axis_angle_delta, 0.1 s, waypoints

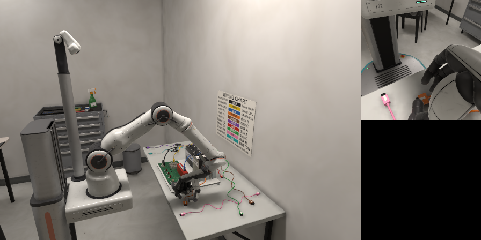R 466 -67 31, -35 -33 -88, -66 75 -3, 20, tips 24 37 155, 24 96 156, 9 62 104, -14 58 90, -31 56 81. Base. Camera 89 -1040 814, 33 90 -29, 94 -35 -1

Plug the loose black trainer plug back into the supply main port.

position: 0.0 0.0 -0.1; rotation: 0.11 -0.91 0.40 0.3; gripper: 2.1; thumb: 0.0 0.0 0.0; index: 0.0 0.0 0.0; middle: 0.0 0.0 0.0; ring: 0.0 -0.1 0.3; little: 0.1 0.0 0.3
base: -0.1 0.0 0.0
